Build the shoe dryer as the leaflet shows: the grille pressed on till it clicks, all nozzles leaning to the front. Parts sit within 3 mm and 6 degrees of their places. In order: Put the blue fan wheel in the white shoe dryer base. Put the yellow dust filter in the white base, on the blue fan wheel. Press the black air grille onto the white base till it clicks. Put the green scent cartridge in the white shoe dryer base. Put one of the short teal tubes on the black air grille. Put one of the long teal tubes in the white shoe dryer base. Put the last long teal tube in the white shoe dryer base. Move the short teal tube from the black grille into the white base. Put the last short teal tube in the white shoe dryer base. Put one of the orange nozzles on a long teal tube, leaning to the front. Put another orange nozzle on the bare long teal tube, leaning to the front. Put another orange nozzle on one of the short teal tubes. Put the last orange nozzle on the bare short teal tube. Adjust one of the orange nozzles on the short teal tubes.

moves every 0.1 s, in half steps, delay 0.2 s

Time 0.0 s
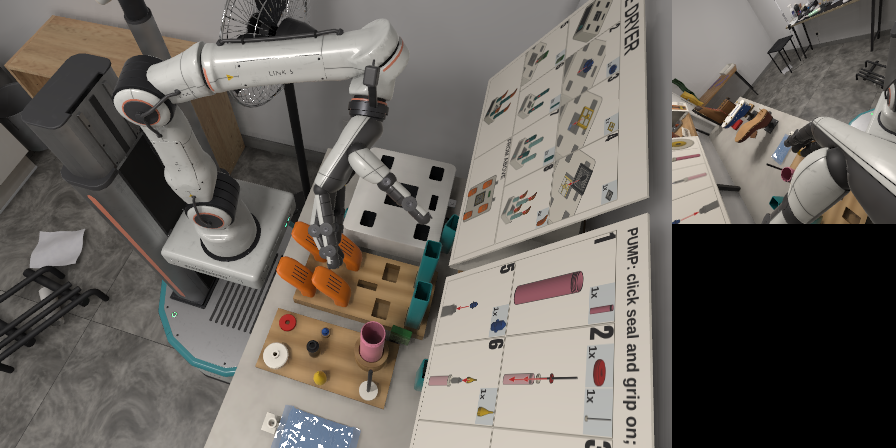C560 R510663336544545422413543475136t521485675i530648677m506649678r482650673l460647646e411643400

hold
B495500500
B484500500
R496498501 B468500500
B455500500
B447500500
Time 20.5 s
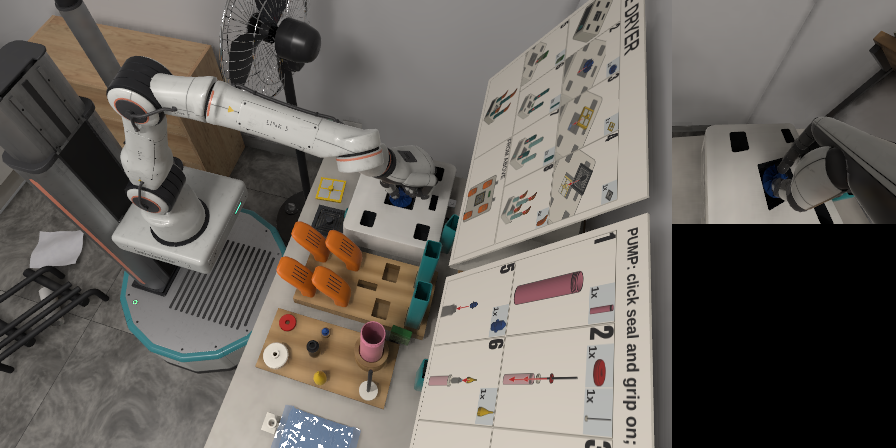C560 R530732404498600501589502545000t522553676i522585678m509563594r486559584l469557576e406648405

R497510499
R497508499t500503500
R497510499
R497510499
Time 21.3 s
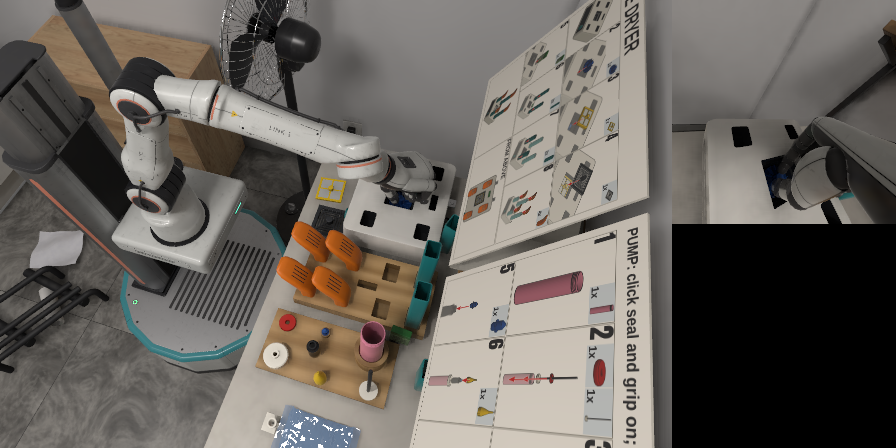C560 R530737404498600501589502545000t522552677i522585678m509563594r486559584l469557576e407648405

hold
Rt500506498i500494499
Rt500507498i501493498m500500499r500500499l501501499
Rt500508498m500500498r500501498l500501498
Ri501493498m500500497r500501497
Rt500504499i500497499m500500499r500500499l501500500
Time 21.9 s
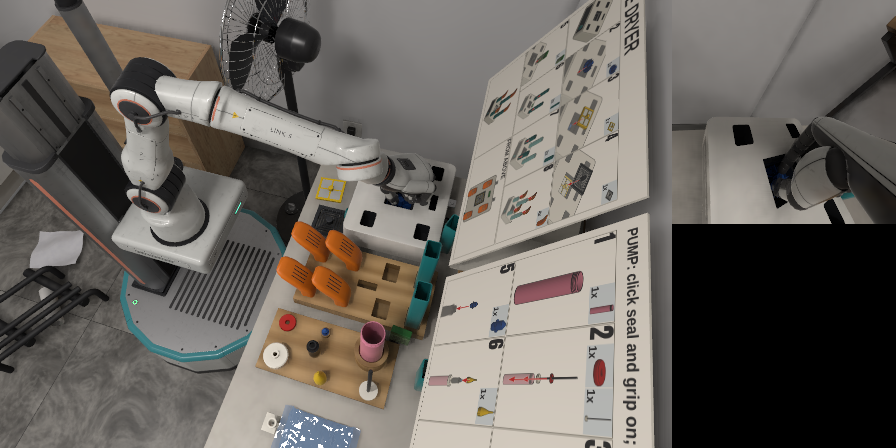C560 R530738404498600501589502545000t521552677i522584678m509563594r486559584l469557576e407648405

Rt500499500i500501500m500500502r500499502l500499502
R497500499i500502500
R497498499t500498500i500502500
R499486498t500498500i499502500
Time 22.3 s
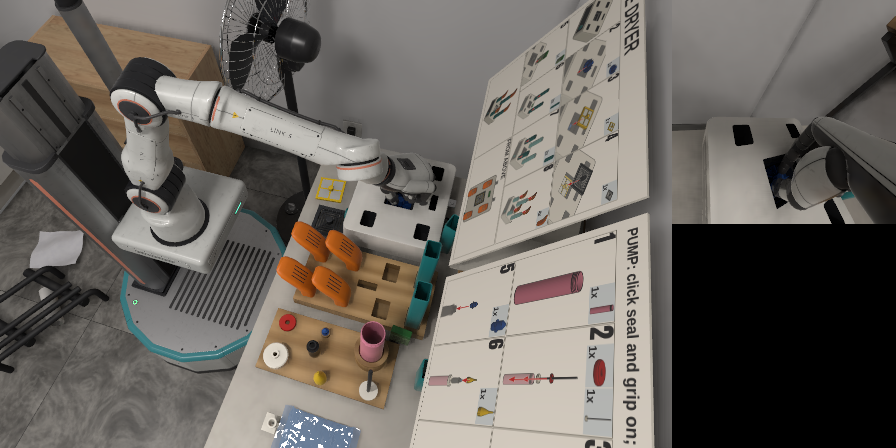C560 R530738404498600501589502545001t521552677i522585678m509563593r486559583l469558575e407648405

R499472498t500496500i499504500
R497460499t500494499i499503500m500499504r500500503l501500502
R496456501t500496499i500501500m500499507r500498507l500500504
R497460499m500499507l500501504
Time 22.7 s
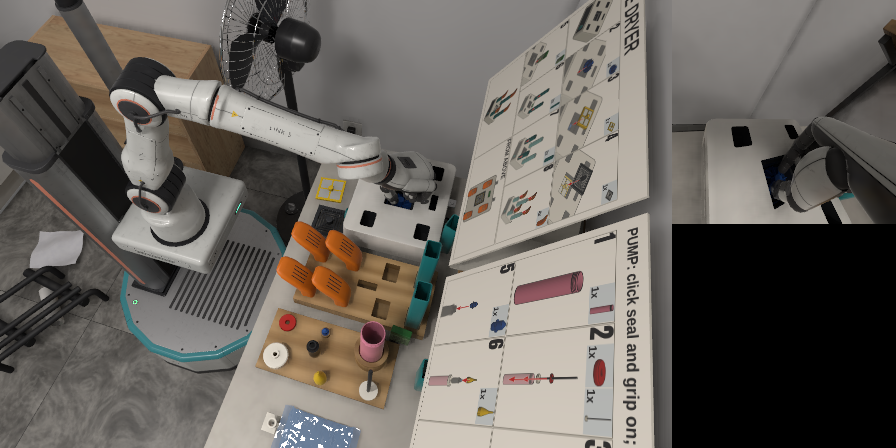C560 R531736404498600501589502545005t521549677i522587678m509563595r486559584l469557577e407648405

R499468498m500499505r500498504l501500502
R497480499m499500503r500500503l501500502
R498488501m499501503
R498494501l500499502
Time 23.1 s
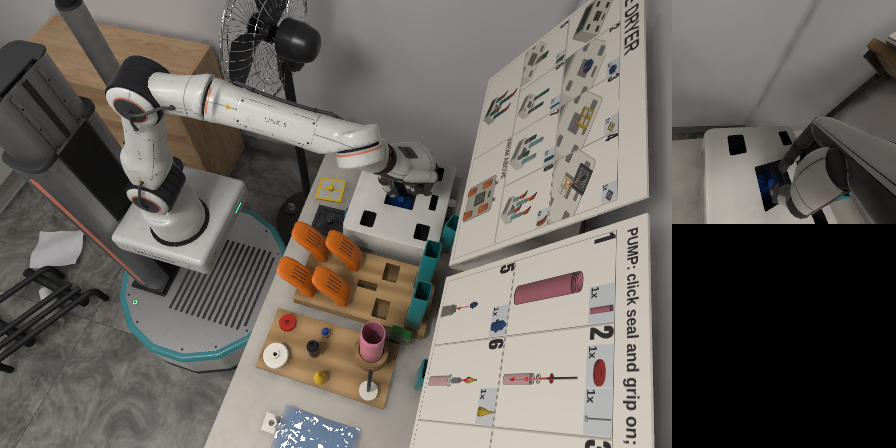C560 R530728404498600501589502545009t521545676i522589678m509561602r486557591l469558581e405648405

Rr500500501
hold
Rl501499501
hold
Rt500497501i499505501
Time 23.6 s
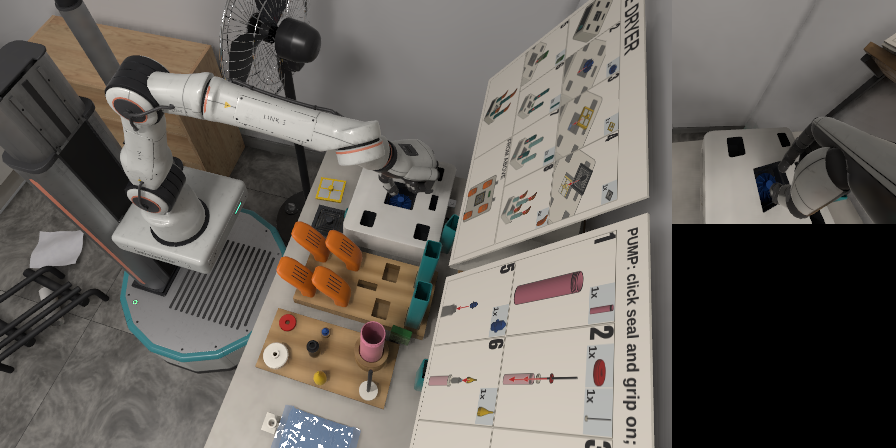C560 R531726404498600501589502545009t521545676i522589678m509562605r486557594l469556583e405648406

Rt500482504i498521504
Rt500461503i499542502
Rt500453499i499547497l500500501
Rt501460495i501536494
Rt500476496
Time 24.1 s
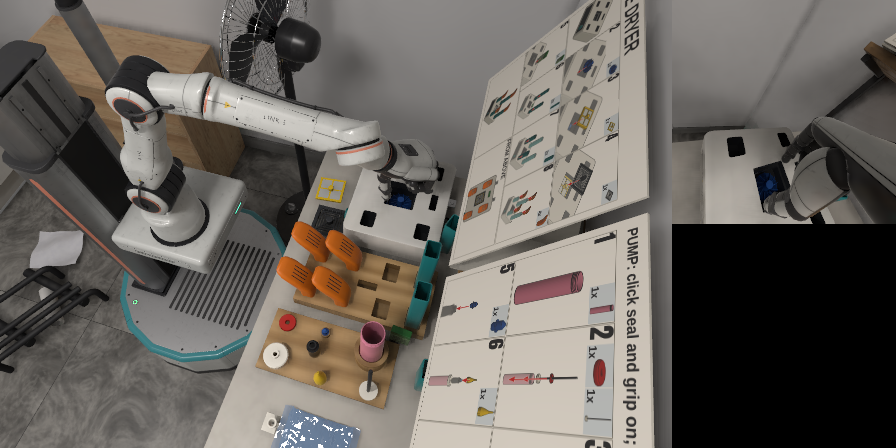C560 R531726404498600501589502545041t521525680i521612682m509562605r486557594l470555584e405648406

hold
Rt500497499
hold
hold
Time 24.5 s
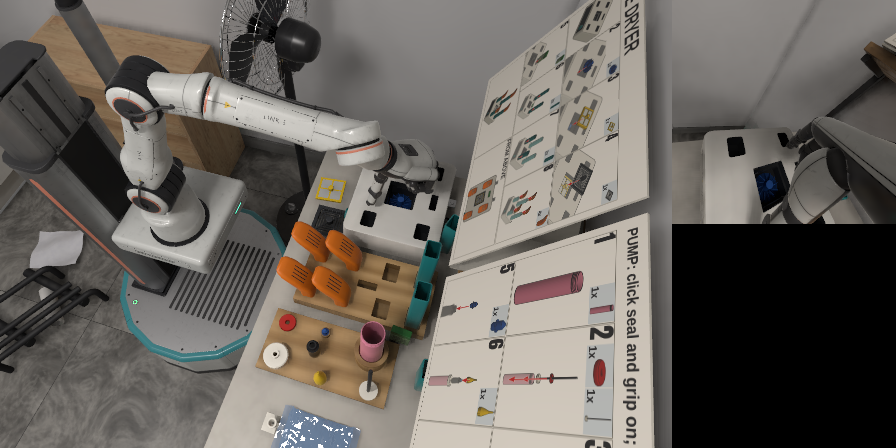C560 R531726404498600501589502545099t521485675i522648676m508562605r486557594l469555585e405648406

hold
R497494499t500511502i500488502
R496492501t500517502i500482502
R491492501t500516501i500484501
R485494503t500511500i500488500
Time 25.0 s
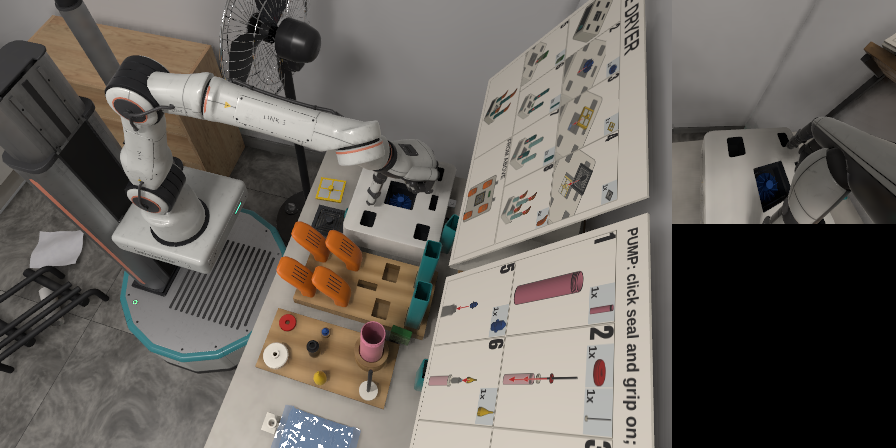C560 R530726404498600501589502545095t521487676i522645677m508562605r486557594l469555585e405648406

R480494506t500510500i500488500
R477494508500498500500t500512500i500487500
R472494509t500511500i500488497
R471494510497498499500t500510500i500488489
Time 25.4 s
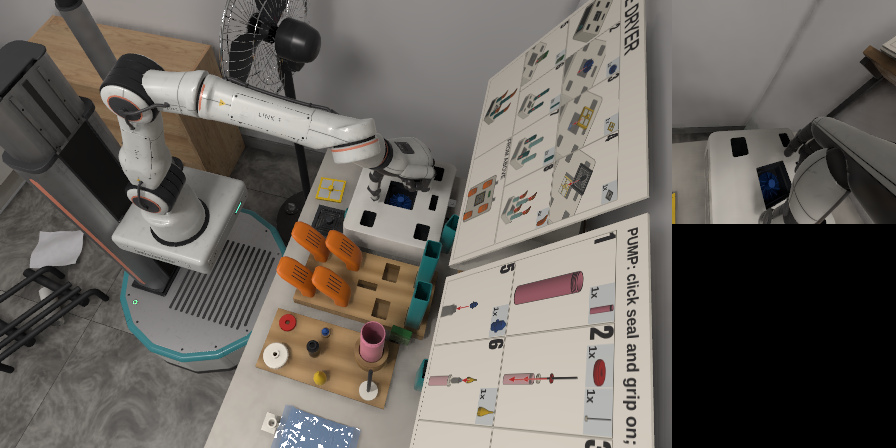C560 R528725405498600501589501545065t521506677i522624678m508562605r486557594l469555585e402647406

R464494511t500508496i501488481
R463494513497498499500t500509489i502489483
R461494514498498497500t501510482i502490491
R461496514498498497500t500506487i501490497
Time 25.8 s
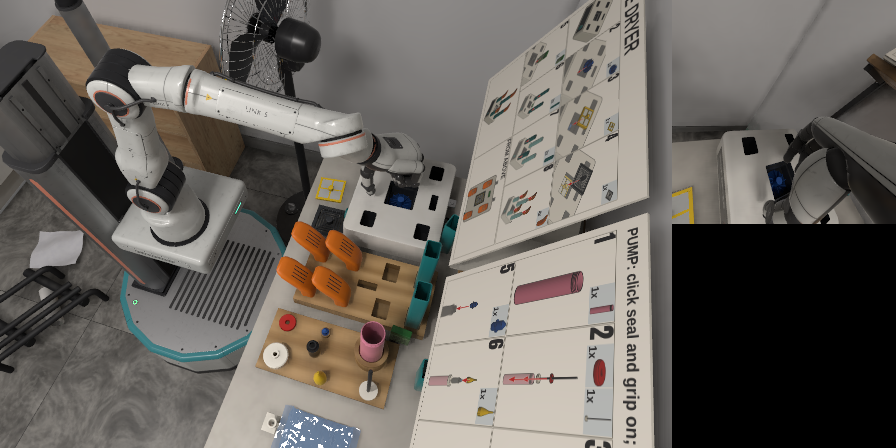C560 R522724407499600499589502546042t522520676i522605666m508562605r486557594l469555585e396645408

R459498515497498499500t501504490i501494500
R461498514497498499500t501508495i500496500
R460498512496498498500t502511496i500498500
R460500512496498498500t501505499i500499499
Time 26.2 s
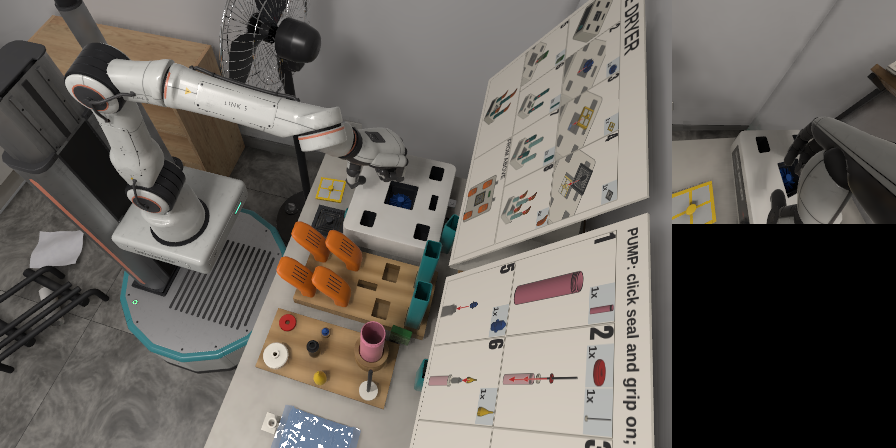C560 R514724410501600497588501547026t522530659i524593657m508562605r486557594l469555585e386644410

R461502514497498499500t500497501i501497499m500500499r500500499l501500499
R461504514497496499500t500500499i500499500m500500501r499500500l501500500
R461506514t500500499i500499500m500500501r499500500
R463508513497498499500t500505498i500498499m500500499r500500499l500500499
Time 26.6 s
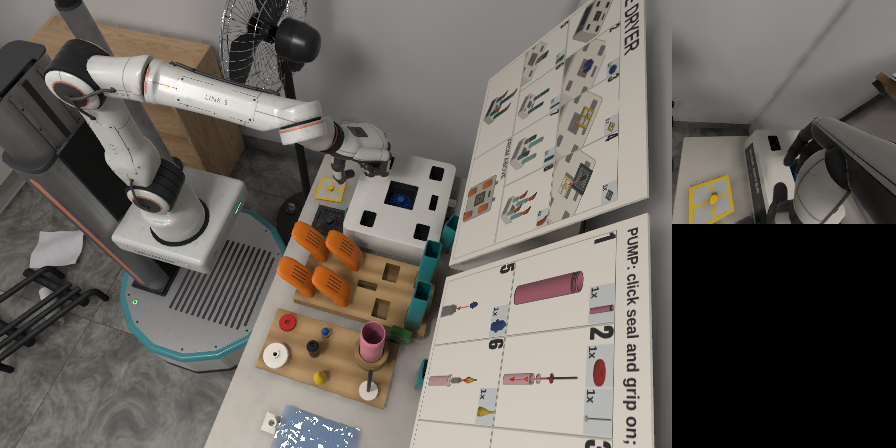C560 R506724412503600495588500548017t524538655i524592657m509562605r486557594l469555585e377643412

R463510513496498498500t501503500i499500500m500500501r501500500l501500500
R464512514496498498500t500503500i500499500m501500500l501500500
R466514513496498498500t500503499i500497499m500500498r500501498l500500498
R467520512t500501500i500501500m500500501r499500500l500500501
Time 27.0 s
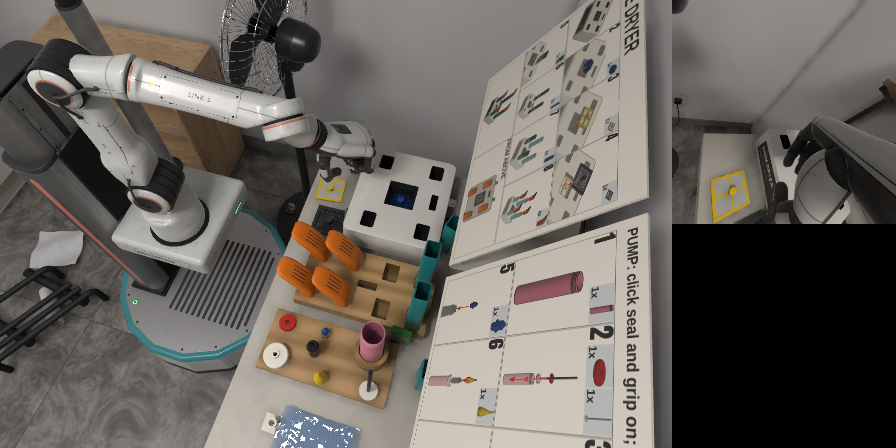C560 R497726415505600492587500550015t524540654i525591656m509562604r486557593l470556584e368644413

R472524512499498498500i500501500r500500501l500500501
R475528509498496497500m500500502
R477530508
R481532508497498499500
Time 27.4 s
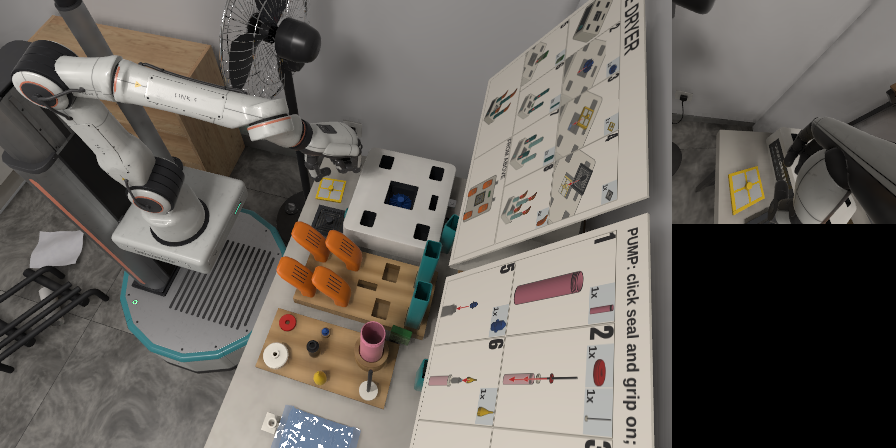C560 R491730418506599490586499551013t524542654i525591656m509561605r486557593l470555584e361645414

R487536506496498498500
R492538503
R496534501
R498530501499498498500
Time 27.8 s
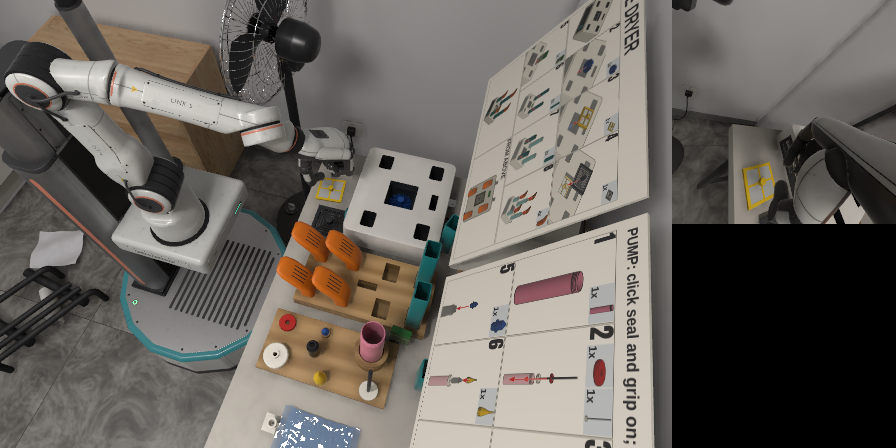C560 R487738419509599488585499553013t524542655i525591656m509561606r486557594l470555585e357645414

R498526501
R500522500
R499518498
R499514498
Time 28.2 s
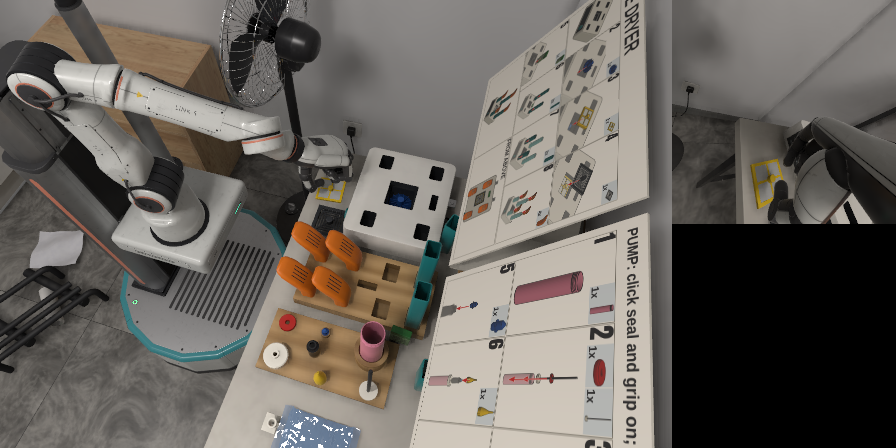C560 R486745420510599487584499554013t524542655i525591656m509561606r486557594l470555585e359645414

R499510498
R500508500
R500504500
R499502498
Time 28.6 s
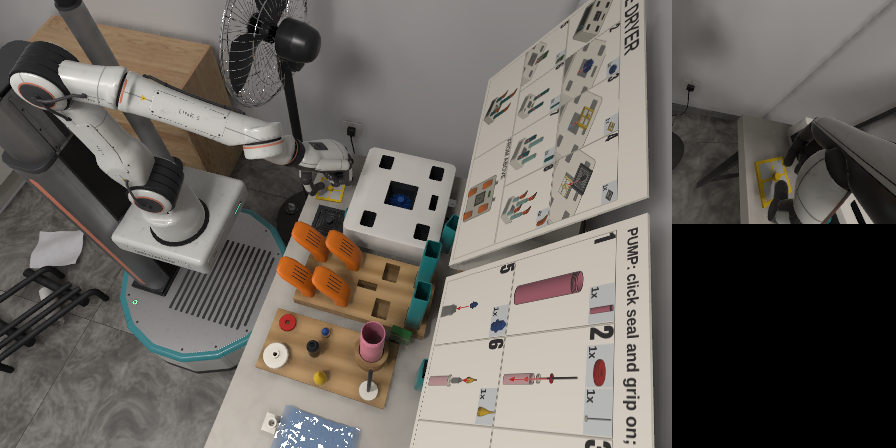C560 R486748420510599487584499554013t524542655i525591656m509561606r486557594l470555585e360645413

hold
hold
hold
hold
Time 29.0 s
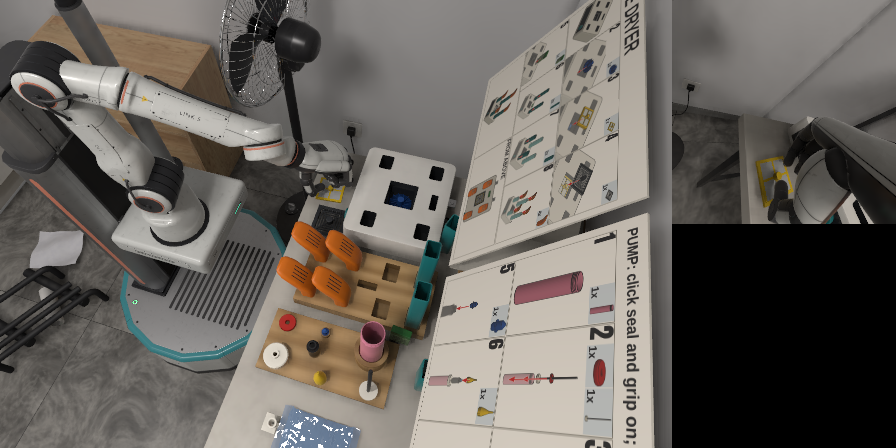C560 R486749420510599487584499554013t524542655i525591656m509561606r486557594l470555585e360645413

hold
R502500499
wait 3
R500502500
R502506499497502499500
R502510499
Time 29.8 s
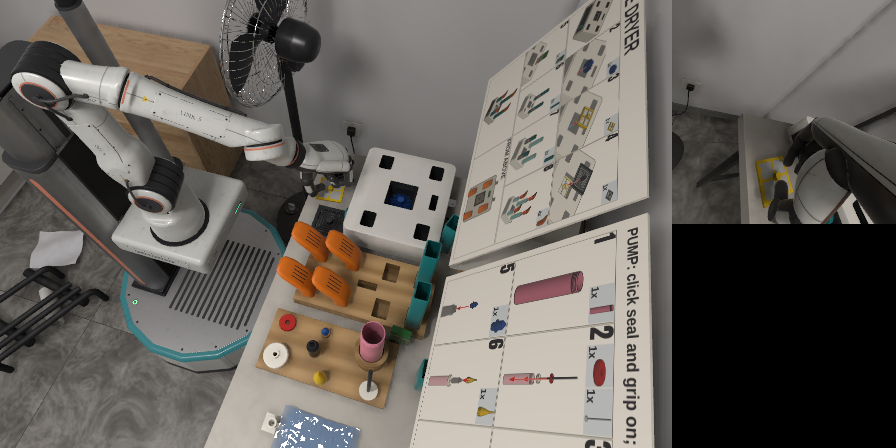C560 R486749420510599487584499554013t524542655i525591656m509561606r486557594l470555585e361645413

R500510500
R499510498
R499510498
R501510497
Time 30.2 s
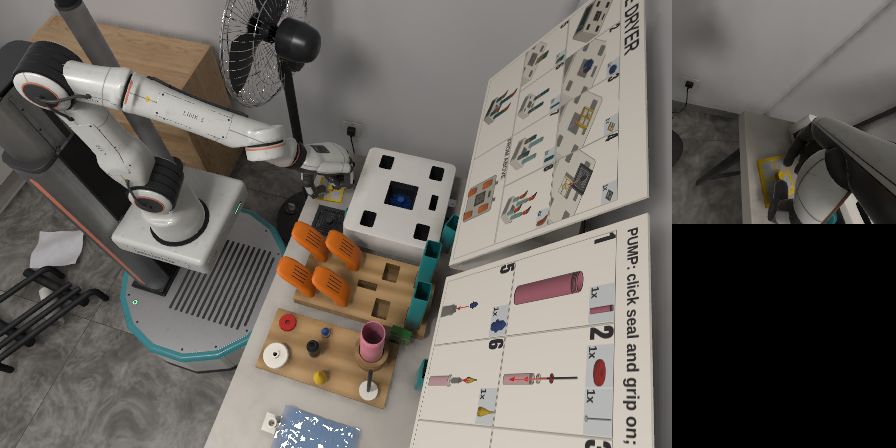C560 R487751420510598486585499553013t524542655i525591656m509561606r486557594l470555585e362644413

R501508497
R500508500
R500506500
R499498498
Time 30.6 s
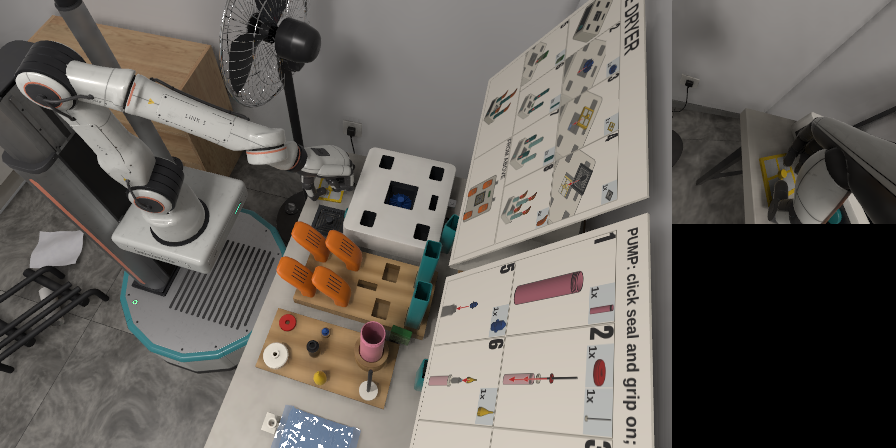C560 R487754419510598486585499553013t524542655i525591656m509561606r486557594l470555585e363644413

hold
Ri499501501
hold
hold
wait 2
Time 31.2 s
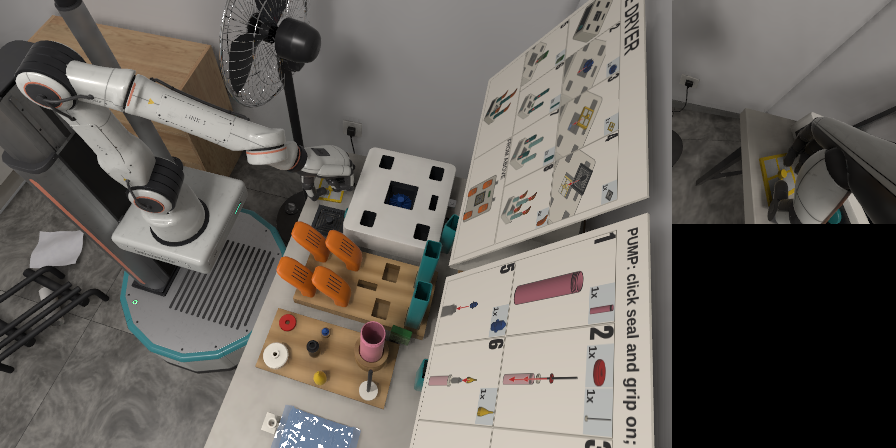C560 R487753419510598486585499553013t524541654i524591656m509561606r486557594l470555585e363644413

Rt500504500i500496500
R498500501t500505500i500495500
Ri501495500
Rt500503500i501495500
Ri501495500
Rt500498500i500495500
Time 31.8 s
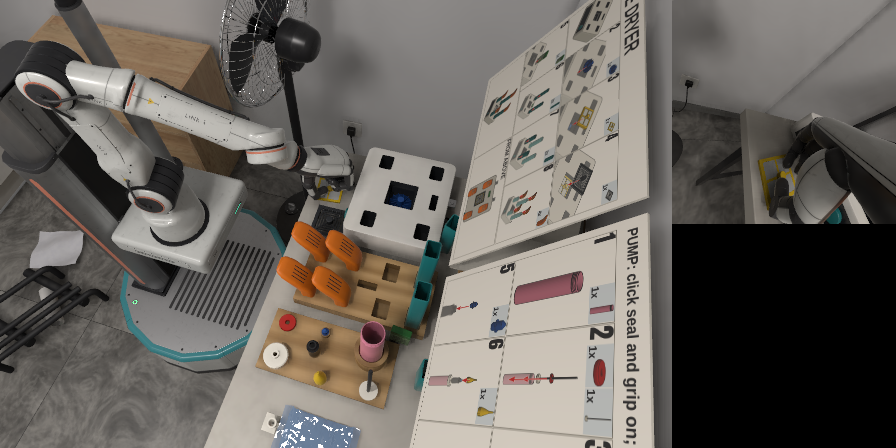C560 R487753419510598486585499553007t524546655i525587657m509561606r486557594l470555585e363644413

Rt500497500i500495500
R499502498i500495500
Ri500495500
Ri500496500
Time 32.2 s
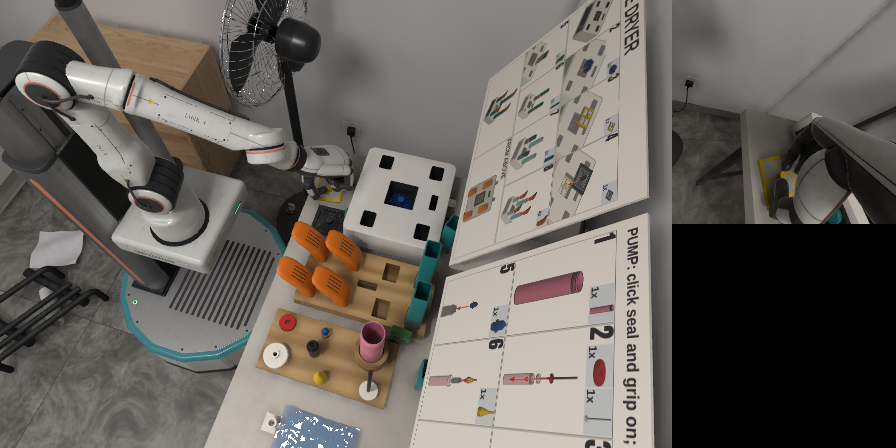C560 R487753419510598486585499553005t524544655i526581656m509561606r486557594l470555585e363644413

Ri500496501
Rt500505499i500499500m500501499r500500499
Rt500506499i500499499m500500496r500500496l500501497
Rm500499495l501500496
Rt501506499i501498499m500500495r500500496l501501496
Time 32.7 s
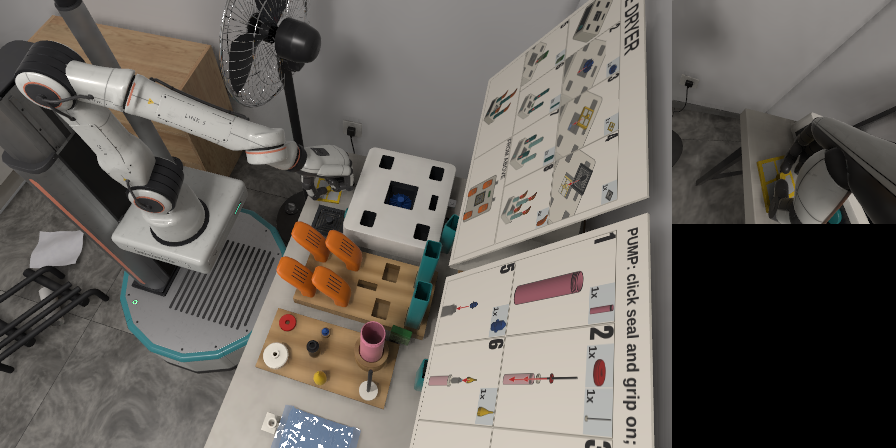C560 R487753419510598486585499553003t524544655i526576656m509561605r486557594l470555585e363644413

Rt501505499m500500495r500500496l501501496
Rm500500496r500500496
Ri500497499m500500496r499501496l500501497
hold
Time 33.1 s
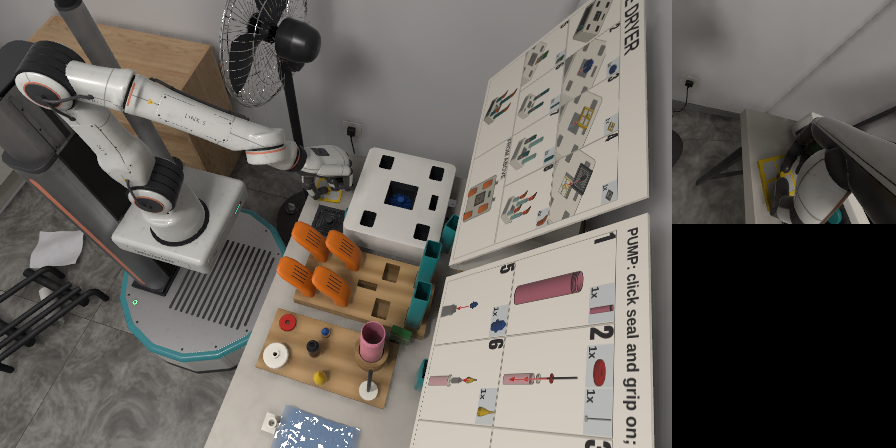C560 R487753419510598486585499553001t524547655i527577656m509562599r486557588l470557580e363644413

hold
R500490500m500501499r500502498l500500499
R499474498
R501448497r500501499
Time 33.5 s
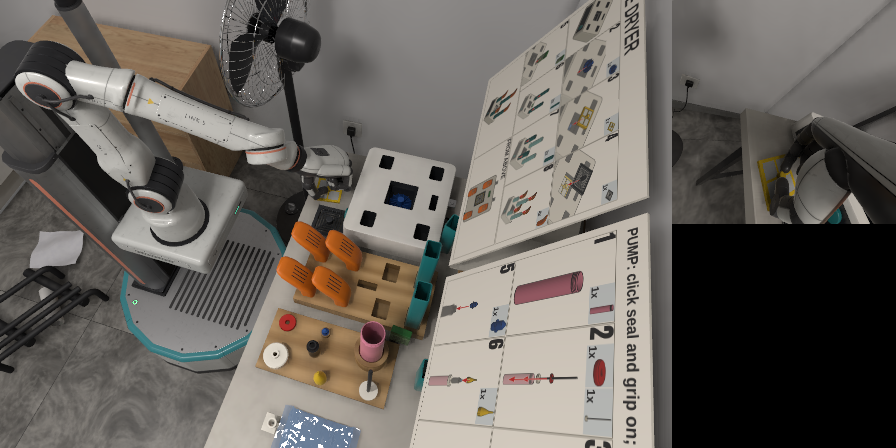C560 R487753419510598486585499553001t524547655i526577656m509562595r486558585l470558577e363644413

R506426494500502500500t500503499i500498499m500500501r500500501l501500501
R521412488500504500500
R540410481500504500500t501503499m500500502r500500502
R565422471501504502500i501497499l501499501
